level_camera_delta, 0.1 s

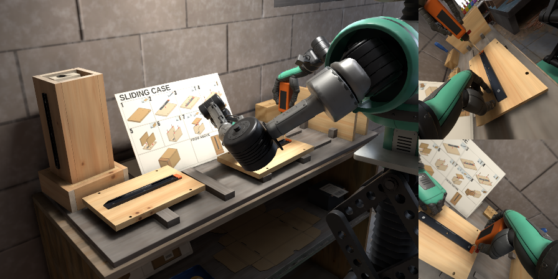R 249 421 1338, -6 100 1, -74 -5 67, 35, tips 18 20 124, 21 70 126, 4 70 125, -12 69 122, -28 66 109. L 90 561 1219, 3 100 4, -73 5 -69, 9, tips 15 -30 125, 15 -64 125, 6 -44 74, -10 -40 66, -21 -39 60. Base. Camera 1454, -1 38 92, 100 3 0

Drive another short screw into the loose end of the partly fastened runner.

R500514502500501499485t503541485i499476493m500487496r500495499l500501500 L500510500500500499502t500502501i499499499m500500499l500500500 B500500500
